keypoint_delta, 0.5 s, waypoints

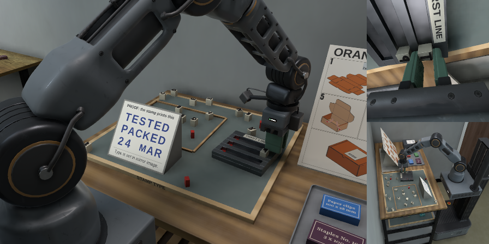R 224 418 662, 0 100 0, 59 0 81, 19. Base. Camera 469, 0 47 88, 100 0 0

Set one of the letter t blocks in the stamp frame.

R501504499491500489508500513 B500500500
